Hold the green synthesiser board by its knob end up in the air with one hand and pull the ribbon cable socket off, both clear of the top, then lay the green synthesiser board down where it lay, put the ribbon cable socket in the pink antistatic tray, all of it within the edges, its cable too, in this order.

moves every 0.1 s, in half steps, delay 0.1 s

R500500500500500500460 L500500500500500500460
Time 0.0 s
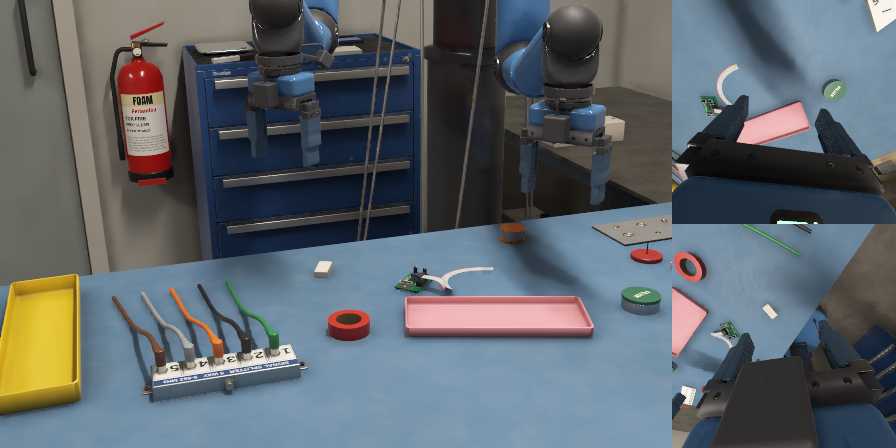C519 R476580558500600500421500561094e486543634 L577591535500600500579500439094e577556611

R507496495498490500460 L496500501497508495460
R518488490494476501460 L489502504492522490460
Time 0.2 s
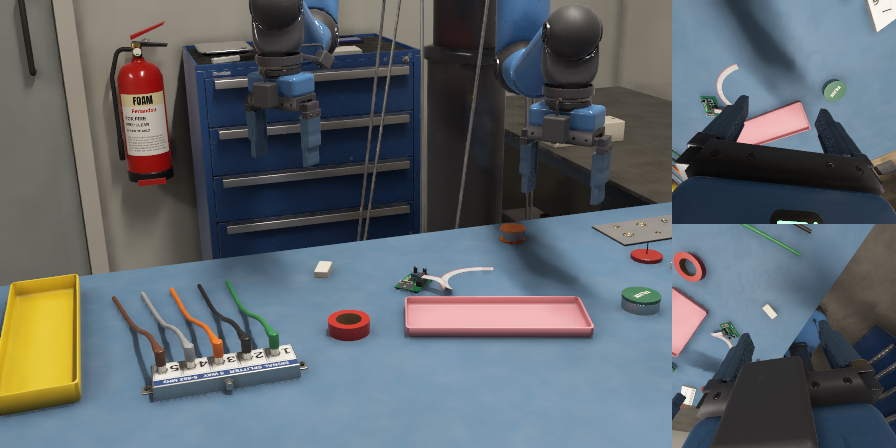C519 R476580558500600500420500560094e486543634 L577591535501600500579499439094e577556611

R528482485489462502500 L482506507489536483500
R537478481487452501460 L478506510486544479500
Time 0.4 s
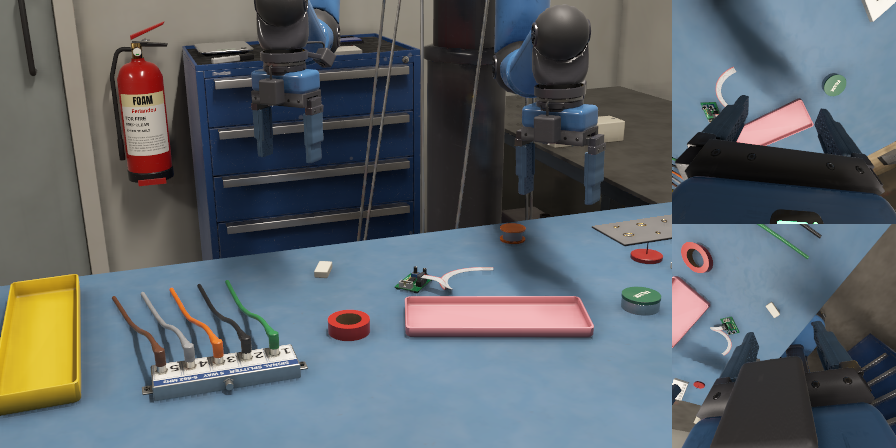C519 R478579556500600497414501550073e486543634 L575591535505600496572493431087e577556613

R541476478487446501460 L474506509482550476471
R544474476487442501470 L474506509482552476500
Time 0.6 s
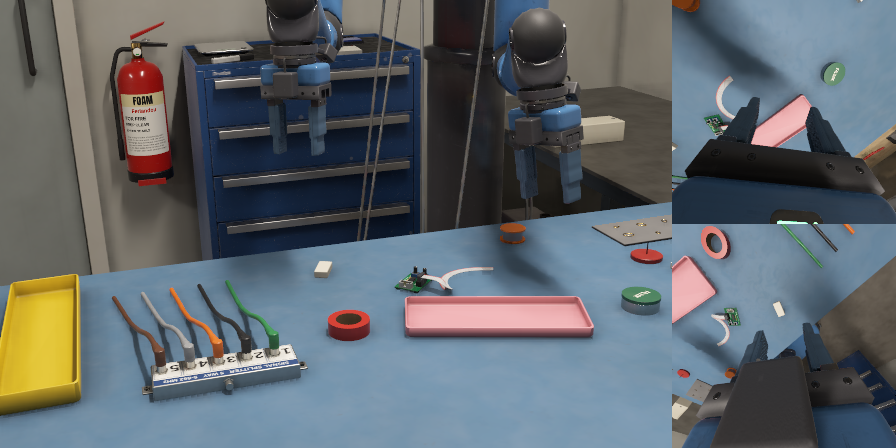C519 R483576554500600492405503532045e488543634 L573592536513599489557483420058e578556617

R544474476485442501500 L472508507482554476500
R544472474485442501500 L470508506483554474500
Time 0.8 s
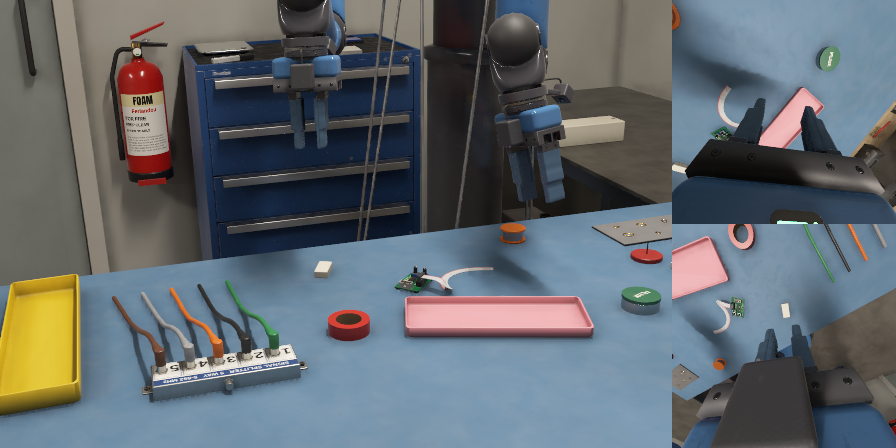C519 R487573551502599487401503510022e489543634 L570593537519596479537473411051e579556623

R544474476485442501500 L470506506483554474500
R546472477485442501500 L468506508481554476500
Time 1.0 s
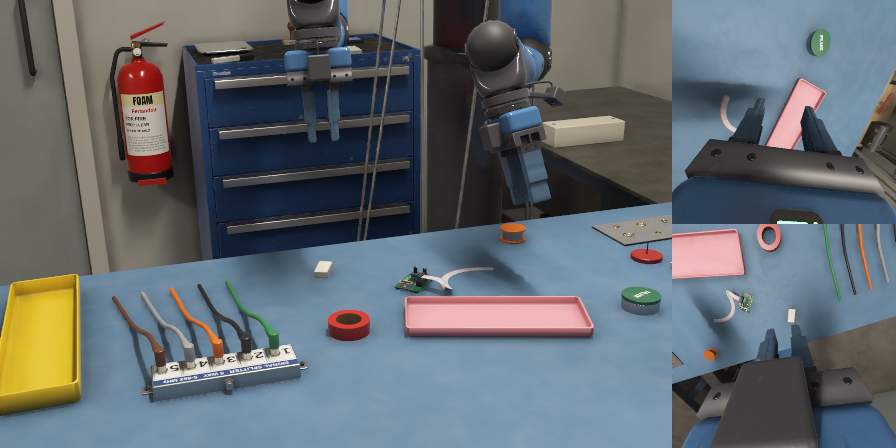C519 R492570549505598483401503487022e491542633 L566594537524592468515464408051e582555627

R546474477485442501500 L468506508481554476500
R546474477485442503500 L466504507482554476500
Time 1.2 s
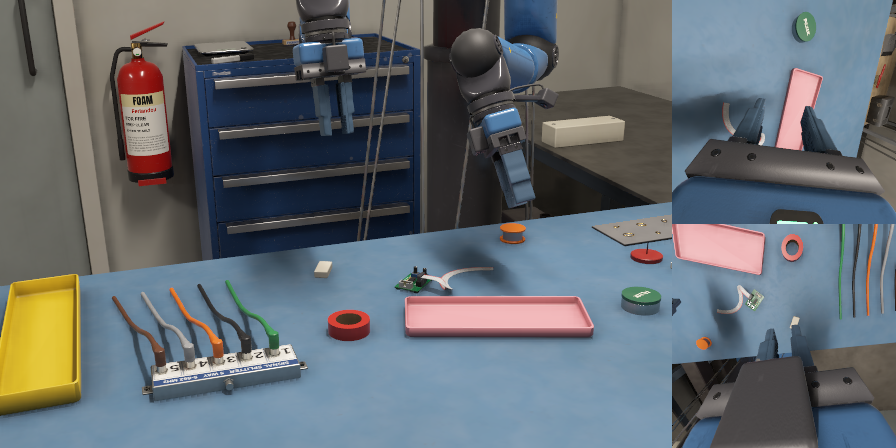C519 R497567546509597479406501465022e492542633 L563595538524587457492457410051e586555632

R543476480487448501500 L466506507482554476500
R536478483489454502500 L466506507482554476500
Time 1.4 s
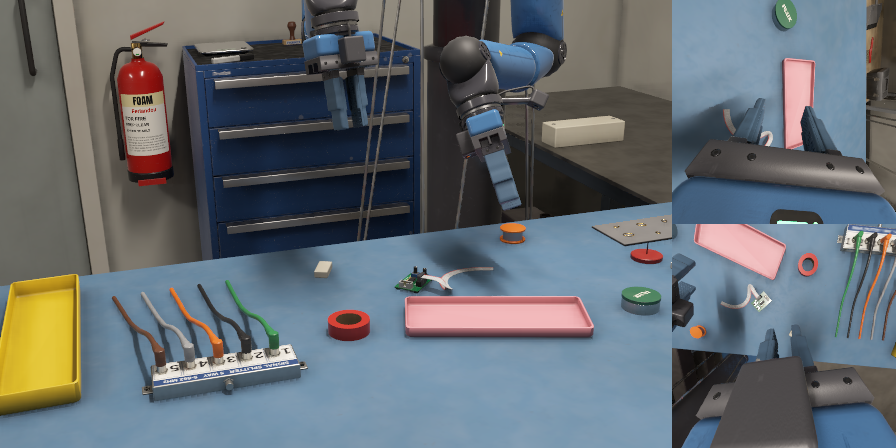C519 R503565544513596476416498446022e493541631 L559595539522581446469454417051e590553635

R528484485492464500500 L463506509483554474500
R520488490494474501500 L463504509483552474500
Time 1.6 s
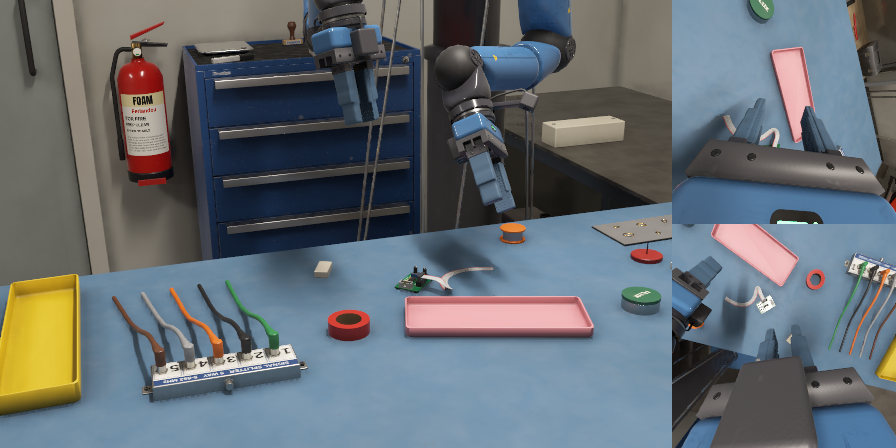C519 R506562542516595475426495433022e494540630 L555596539518575437448453429051e595552637

R511492494496484501500 L463504509482552476500
R504496499498494500500 L461506510482554476500
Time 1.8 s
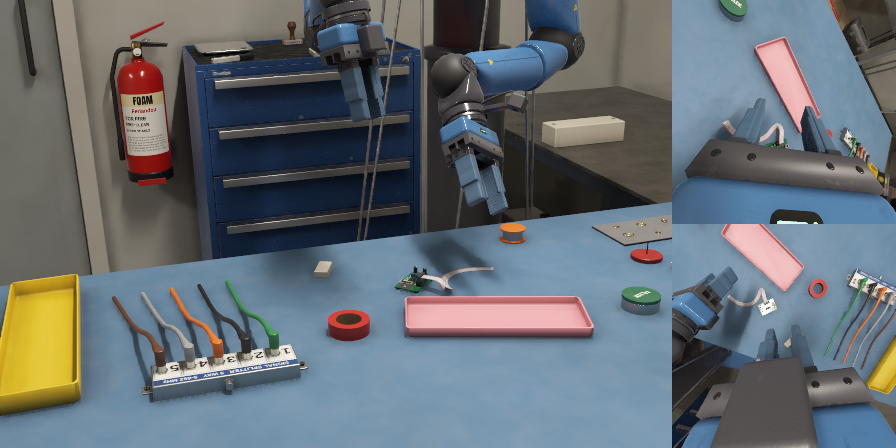C519 R508561541518595474432493427022e494539629 L551596540512570429430455444051e599551638

L461506512482556476500
L461506512482554476500
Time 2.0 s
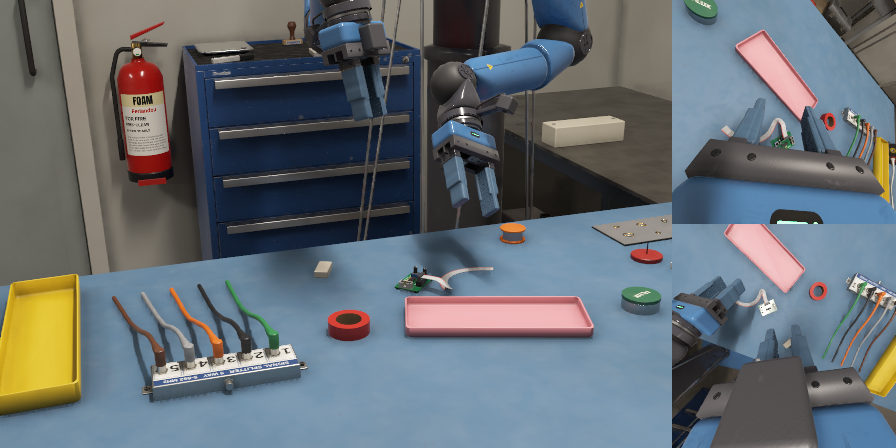C519 R509561541519595474434493426022e494539628 L546597542503564423416460463051e603550639

L461506512482554476500
L459506512482554476500
